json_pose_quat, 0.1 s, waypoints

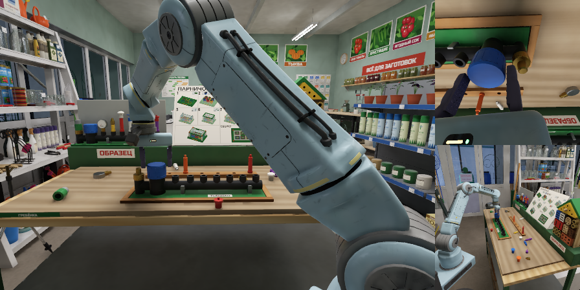R 635 -3 114, 0 0 -100, 56 83 0, 62. Base. Camera 42 324 288, 67 -72 -18, -73 -69 0
{"arm": {"position": [0.635, -0.003, 0.114], "rotation": [0.001, -0.294, -0.956, -0.002], "gripper": 0.062}, "base": [0.000, 0.000, 0.000]}

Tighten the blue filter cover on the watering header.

{"arm": {"position": [0.610, 0.002, 0.114], "rotation": [0.002, 0.140, -0.990, -0.001]}}
